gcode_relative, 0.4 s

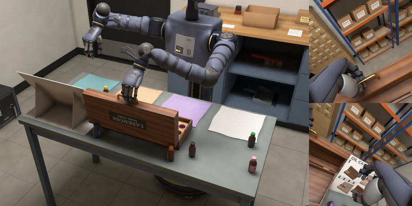R 537 -281 1162, 0 0 -100, 100 0 0, 40, tips 15 20 124, 24 74 125, 6 75 125, -10 40 66, -21 39 59. L 661 22 1080, 6 -17 -98, -98 -17 -3, 4, tips 15 -36 124, 21 -55 125, 4 -55 125, -13 -56 121, -28 -54 109. Base. Camera 1613 859 1885, -67 -49 -56, -58 82 -1

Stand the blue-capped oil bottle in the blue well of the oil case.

T1 G91 G1 X0.0 Y0.0 Z0.0 A0.0 B0.0 C0.0 S39.9
T2 G91 G1 X-31.4 Y-5.5 Z3.9 A0.8 B-4.0 C-0.1 S0.0
T2 M100 (middle) -0.1 1.1 -0.5
